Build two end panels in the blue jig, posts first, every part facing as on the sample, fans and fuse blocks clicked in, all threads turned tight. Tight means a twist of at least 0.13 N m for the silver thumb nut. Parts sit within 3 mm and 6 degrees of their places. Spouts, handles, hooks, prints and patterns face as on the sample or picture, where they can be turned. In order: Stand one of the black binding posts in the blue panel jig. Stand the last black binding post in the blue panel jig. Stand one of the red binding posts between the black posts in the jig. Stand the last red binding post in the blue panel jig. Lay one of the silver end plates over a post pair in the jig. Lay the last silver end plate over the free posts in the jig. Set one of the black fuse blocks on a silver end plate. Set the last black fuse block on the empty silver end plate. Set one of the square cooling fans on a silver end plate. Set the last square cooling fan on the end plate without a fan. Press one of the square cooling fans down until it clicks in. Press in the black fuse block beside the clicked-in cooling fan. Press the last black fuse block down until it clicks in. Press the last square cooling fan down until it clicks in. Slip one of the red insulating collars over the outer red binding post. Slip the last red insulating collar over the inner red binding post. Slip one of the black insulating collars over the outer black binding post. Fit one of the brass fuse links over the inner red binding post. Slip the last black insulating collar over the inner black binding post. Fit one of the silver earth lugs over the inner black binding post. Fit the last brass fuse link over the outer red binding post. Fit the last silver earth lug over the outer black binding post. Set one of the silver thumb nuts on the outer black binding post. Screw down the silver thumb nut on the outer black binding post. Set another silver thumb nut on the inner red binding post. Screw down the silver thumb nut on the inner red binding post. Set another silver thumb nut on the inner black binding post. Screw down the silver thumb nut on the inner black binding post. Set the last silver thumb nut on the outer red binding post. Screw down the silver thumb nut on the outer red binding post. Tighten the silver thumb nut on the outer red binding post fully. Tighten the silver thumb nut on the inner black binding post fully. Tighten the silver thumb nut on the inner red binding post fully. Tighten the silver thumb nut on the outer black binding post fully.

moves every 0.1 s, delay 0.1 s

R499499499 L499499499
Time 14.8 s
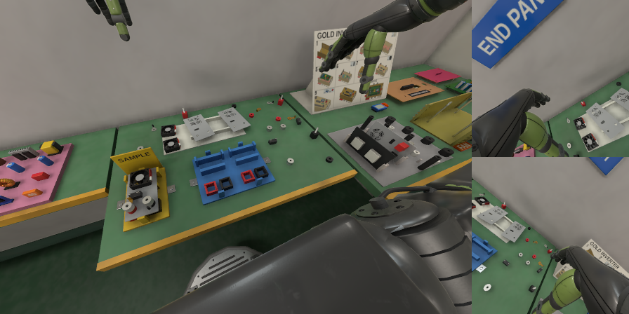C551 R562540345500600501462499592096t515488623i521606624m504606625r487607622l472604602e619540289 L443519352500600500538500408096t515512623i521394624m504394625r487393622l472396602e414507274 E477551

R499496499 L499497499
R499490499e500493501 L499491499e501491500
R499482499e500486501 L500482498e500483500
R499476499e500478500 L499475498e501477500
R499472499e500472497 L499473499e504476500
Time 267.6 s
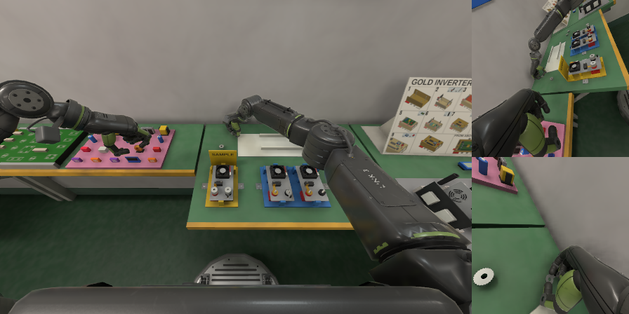C550 R496625396500600500441500581008t517527607i519556608m506543574r490541566l479539559e552565314 L423587332500600500417500444015t517474606i517432608m506456574r490460566l479461560e367551256 E500550

Rt500503499i500499499
Rt500506498i500498498m500500497r500500497l500500498
hold
Ri501496498m500500497r500500497l501500497
Rt501502498m500500497r500500497
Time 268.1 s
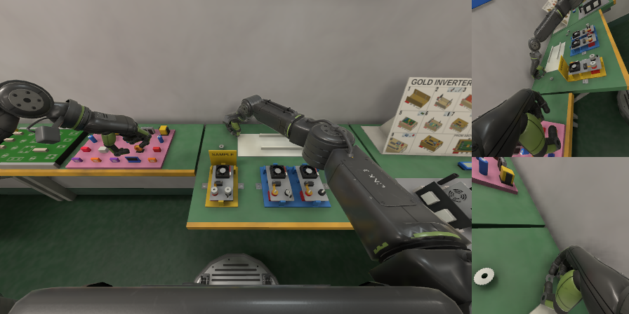C549 R496625396500600500441500581007t517529607i518557608m506544572r490541564l478539558e552565314 L423587332500600500417500444015t517474606i517432608m506456574r490460566l479461560e367551256 E500550

Rm500500497l501501498
Rm500500497r500500497l500500498
R501498499t500502498m500500497r500500497l500500498
R501493498
R504485495500499501500m500500497r500501498l500501498
R511476488500498501500
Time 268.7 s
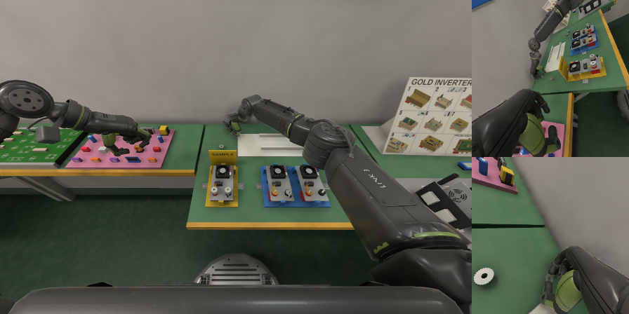C550 R497624396500600500441500581006t517529607i519557609m506544567r490540560l479540554e553565314 L423587332500600500417500444015t517474606i517432608m506456574r490460566l479461560e367551256 E500550

R521474477500495500500
R532478464500492500500m500501499r500501499l500501499e561485492
R539484456500491500500e566488485
R542489452500491500500e564491479
R542492452499490500500
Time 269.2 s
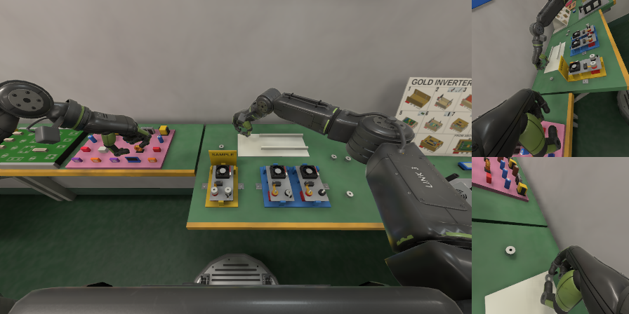C550 R509614382500600501433499574007t517529607i519557609m506544564r490542558l478541552e579558311 L423587332500600500417500444015t517474606i517432608m506456574r490460566l479461560e367551256 E500550

R541494452499490500500
R541494453499490500500
R542495452499489500500
R542494452499489500500
R542494452499490500500e539495457
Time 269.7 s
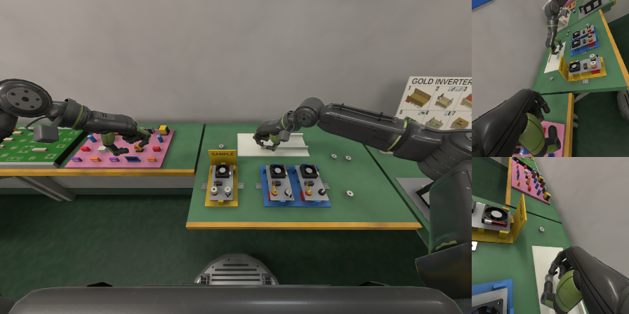C550 R532610354500600502419499559007t517529607i519557609m506545564r490542558l478541552e612556289 L423587332500600500417500444015t517474606i517432608m506456574r490460566l479461560e367551256 E500550

R542494453499490500500e536493454
R541495454499490500500 Le499498500
R542495453499490500500
R542495453500490500500
R540498454499490500500
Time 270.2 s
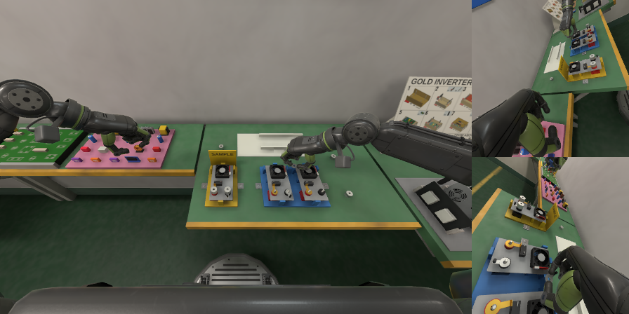C549 R552608332500600502411500546007t517529607i519557609m506545564r490542558l478541552e626553268 L423587332500600500417500444015t517474606i517432608m506456574r490460566l479461560e367551256 E500550

R537499458499490500500
R528503468499492500500
R517507481
R508507492499498500500
R503504498
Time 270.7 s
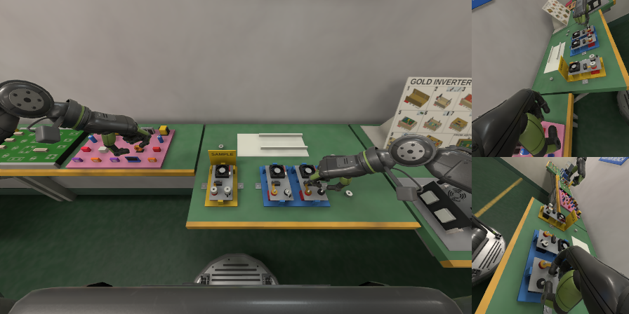C549 R568609313500600501406500533007t517529607i519557609m506545564r490542558l478541552e632552246 L423587332500600500417500444015t517474606i517432608m506456574r490460566l479461560e366551257 E500550

hold
hold
R500499499
R500500500500501500500
R500501500500503500500
R500502500500503500500
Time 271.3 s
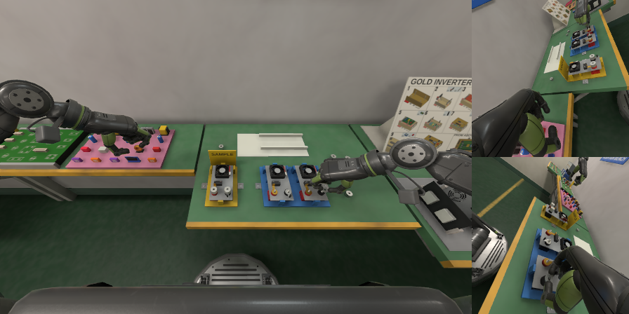C549 R569610312500600500405500533007t517529607i519557609m506545564r490542558l478541552e632552245 L423587332500600500417500444015t517474606i517432608m506456574r490460566l479461560e366551257 E500550

R500504500
R500507500
R500508500
R501506500
hold
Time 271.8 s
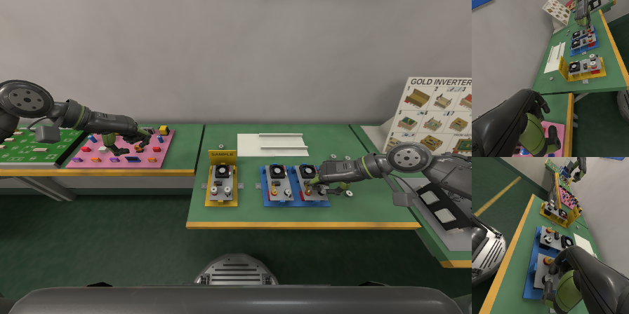C549 R569614312500600500406500535007t517529607i519557609m506545564r490542558l478541552e632552245 L423587332500600500417500444015t517474606i517432608m506456574r490460566l479461560e366551257 E500550

R500500499
hold
hold
hold
R500499500
hold
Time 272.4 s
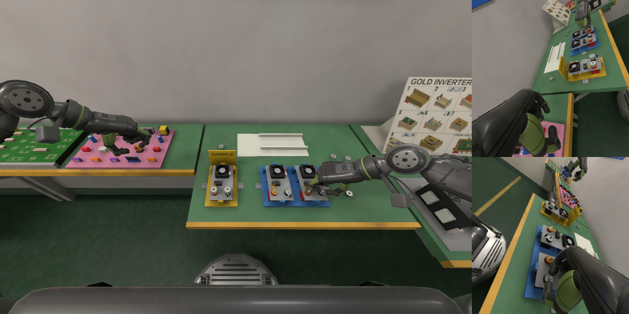C549 R569614312500600500406500535007t517529607i519557609m506545564r490542558l478541552e632552245 L423587332500600500417500444015t517474606i517432608m506456574r490460566l479461560e366551257 E500550

R499500500
hold
hold
hold
R500499500t500501499i500497498
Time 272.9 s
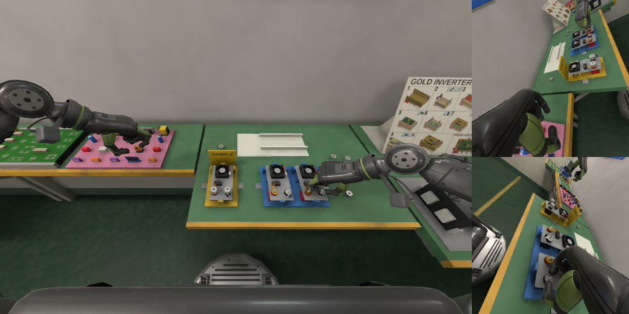C549 R569615312500600500406500535007t517529607i519557609m506545564r490542558l478541552e632552245 L423587332500600500417500444015t517474606i517432608m506456574r490460566l479461560e366551257 E500550

Rt499500500i500499500
Rt500498500i500502500
Rt500495501i500505500
Rt500492500i499513500m500499502r500500502l500500502
Rt500497499i499511499m500499505r500499504l500499504
